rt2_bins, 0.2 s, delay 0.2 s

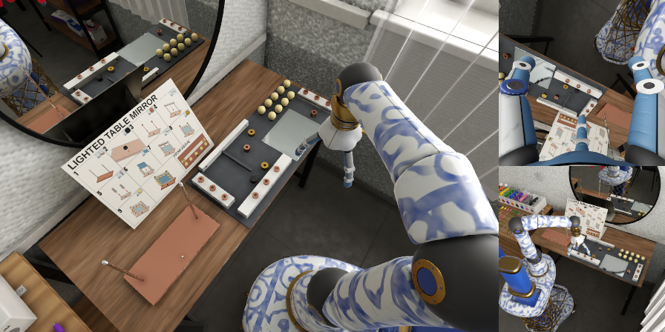R 158 -307 316, -5 -9 -99, 28 96 -10, 142, tips 0 -82 147, 71 41 147, -71 41 147. Base. Camera 198 124 905, 20 -47 -86, -92 -40 0

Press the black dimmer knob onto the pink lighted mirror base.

0 154 127 95 137 124 96 0 128 128 128 128 128 128 128 128 128 128 128 128
